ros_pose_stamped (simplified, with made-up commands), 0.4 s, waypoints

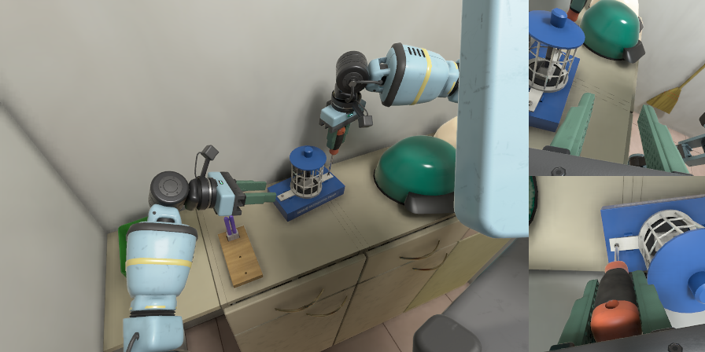R 591 -181 193, 10 -3 -99, -2 100 -3, 31. L 535 93 217, -23 -90 -36, -96 15 24, 44. Base. Camera 168 308 690, 61 -36 -71, -56 -83 -6
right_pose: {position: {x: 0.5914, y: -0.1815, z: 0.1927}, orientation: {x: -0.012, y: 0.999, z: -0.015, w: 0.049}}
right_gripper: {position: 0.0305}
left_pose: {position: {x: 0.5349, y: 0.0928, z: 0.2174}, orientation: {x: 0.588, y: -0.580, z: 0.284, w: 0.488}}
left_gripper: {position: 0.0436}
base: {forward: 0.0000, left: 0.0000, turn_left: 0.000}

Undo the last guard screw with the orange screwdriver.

right_pose: {position: {x: 0.5911, y: -0.1818, z: 0.1967}, orientation: {x: -0.205, y: 0.978, z: -0.021, w: 0.044}}
right_gripper: {position: 0.0000}
left_pose: {position: {x: 0.5350, y: 0.0926, z: 0.2180}, orientation: {x: 0.588, y: -0.579, z: 0.285, w: 0.488}}
base: {forward: 0.0000, left: 0.0001, turn_left: 0.000}
